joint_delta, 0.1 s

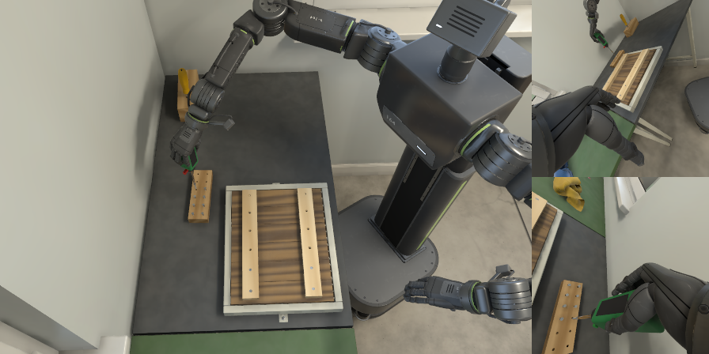R joints 106 55 -119 88 83 -39 12, 621 -307 999, 7 -14 -99, 91 41 1, 37, tips 7 2 104, 19 50 107, 2 53 109, -13 54 104, -29 46 93. L joints 116 108 -113 128 109 -67 -43, 332 341 1018, 0 0 -100, -50 87 0, 81, tips 13 10 103, 18 -89 104, 3 -90 105, -11 -90 102, -24 -88 86. Torso joints 747. Base. Camera 808 406 1993, -28 -46 -84, -85 53 0

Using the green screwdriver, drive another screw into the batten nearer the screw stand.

R550492499516524458507485t492520496i498491498m501493498r502491497l506497499 L500500500499501499500500 B500500500
